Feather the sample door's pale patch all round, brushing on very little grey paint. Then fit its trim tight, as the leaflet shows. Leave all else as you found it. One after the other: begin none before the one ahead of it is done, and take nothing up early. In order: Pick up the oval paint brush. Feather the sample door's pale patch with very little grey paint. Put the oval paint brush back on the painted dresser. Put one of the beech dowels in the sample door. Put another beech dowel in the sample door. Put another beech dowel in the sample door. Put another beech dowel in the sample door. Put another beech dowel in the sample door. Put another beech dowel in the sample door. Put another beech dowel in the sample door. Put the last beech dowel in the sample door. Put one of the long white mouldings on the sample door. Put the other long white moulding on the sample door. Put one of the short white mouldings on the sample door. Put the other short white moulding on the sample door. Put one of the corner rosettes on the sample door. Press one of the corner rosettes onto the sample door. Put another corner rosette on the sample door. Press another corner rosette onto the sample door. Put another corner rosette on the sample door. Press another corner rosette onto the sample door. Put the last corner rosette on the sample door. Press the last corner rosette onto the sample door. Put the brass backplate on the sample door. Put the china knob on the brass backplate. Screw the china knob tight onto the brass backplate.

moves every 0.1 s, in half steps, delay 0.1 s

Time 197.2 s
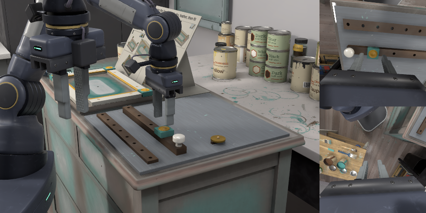C521 R463569416500600500562500578027e388517394 L500609506500600501455499589051e437521543

hold
hold
L498500501
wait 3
L500518503499500498500
L498536504
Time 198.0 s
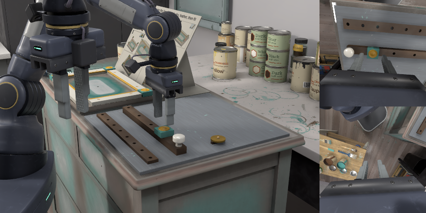C521 R463569416500600500562500578027e388517394 L500610506500600500455500589051e437522543

L498536504
L498522501
L497510500
hold
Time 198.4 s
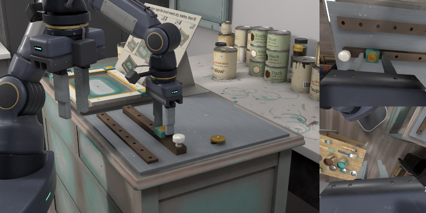C521 R463569417500600500562500578027e388517394 L500616507500600500455500589051e439522543

hold
L498498501500500500460
L498500501500500500460
L498500501500500500460
hold
L497498500
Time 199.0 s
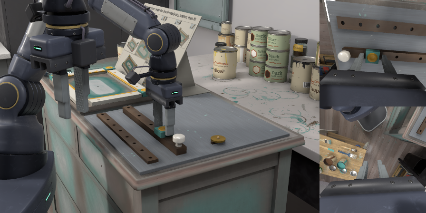C521 R463569416500600500562500578027e388517394 L500616507500600500455500589045e439522543

L497498500500500500462
hold
hold
L500490500
L500474500
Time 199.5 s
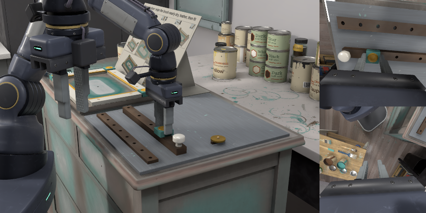C521 R463569417500600500562500578027e388517394 L500616507500600500455500589037e439522543

L492456506
L478442518
L461448538
L441472562
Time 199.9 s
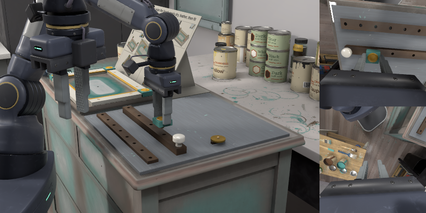C521 R463569416500600500562500578027e388517394 L498606509501600500455500589037e431520545

L426490578
L421496582
L421498582
L423500581
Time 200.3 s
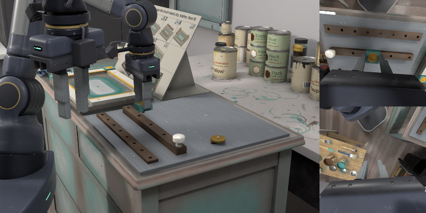C521 R463569417500600500562500578027e389517394 L483604525501600500455501589037e411518551

L421500582
L419500583
L421498582
L423498581e416508482
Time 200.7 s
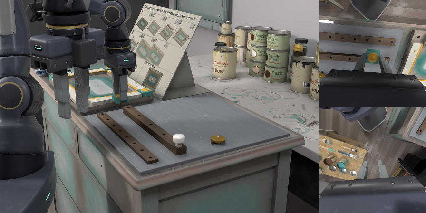C521 R463569417500600500562500578027e389517394 L466604542501600500455501589037e391519551

L421498582
L421500582
L429502576
L439510566
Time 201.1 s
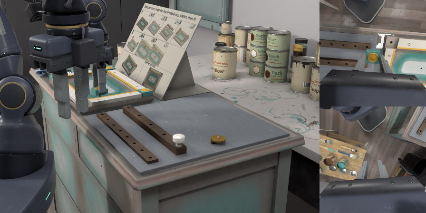C521 R463569417500600500562500578027e389517394 L450604559501600499455501589037e375521546

L457518546
L478524524
L493520507
L498510501
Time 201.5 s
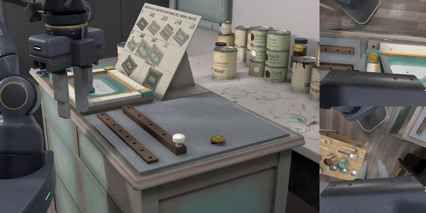C521 R463569417500600500562500578027e389517394 L442608567500600500455500589037e373522544

hold
hold
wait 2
L502498499
hold
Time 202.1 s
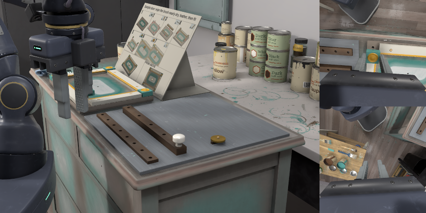C521 R463569417500600500562500578027e389517394 L443609567500600500455500589037e373522544

hold
hold
L485510493
L475518489
L479520491500498500500
